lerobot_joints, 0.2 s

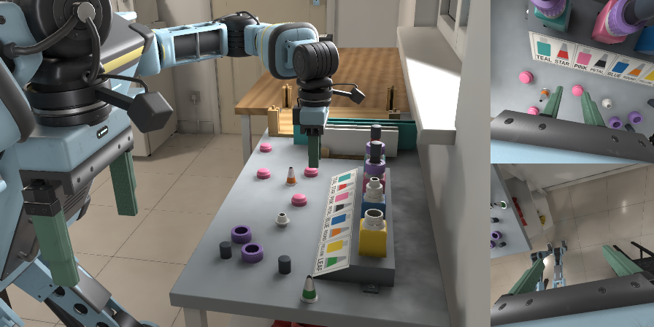R joints 134 72 -72 131 115 -110 65, 340 -314 271, 0 0 -100, 0 -100 0, 110. L joints 120 56 -93 109 90 -87 52, 492 281 100, 0 -1 -100, -2 -100 1, 36. Torso joints 370. Base. Camera 581 -666 515, -23 88 -41, 97 23 -5
{"right_j1.pos": 133.8, "right_j2.pos": 72.0, "right_j3.pos": -71.8, "right_j4.pos": 131.4, "right_j5.pos": 115.4, "right_j6.pos": -109.9, "right_j7.pos": 64.8, "right_grip.pos": 100, "left_j1.pos": 120.3, "left_j2.pos": 55.8, "left_j3.pos": -93.0, "left_j4.pos": 108.8, "left_j5.pos": 89.8, "left_j6.pos": -86.9, "left_j7.pos": 52.0, "left_grip.pos": 33, "t1.pos": 369.9, "forward.pos": 0.0, "left.pos": 0.0, "turn_left.pos": 0.0}

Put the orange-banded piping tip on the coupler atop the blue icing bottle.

{"right_j1.pos": 133.9, "right_j2.pos": 72.0, "right_j3.pos": -71.8, "right_j4.pos": 131.5, "right_j5.pos": 115.4, "right_j6.pos": -110.0, "right_j7.pos": 64.8, "right_grip.pos": 100, "left_j1.pos": 117.8, "left_j2.pos": 63.7, "left_j3.pos": -93.6, "left_j4.pos": 114.5, "left_j5.pos": 87.4, "left_j6.pos": -85.1, "left_j7.pos": 49.9, "left_grip.pos": 33, "t1.pos": 369.9, "forward.pos": 0.0, "left.pos": 0.0, "turn_left.pos": 0.0}
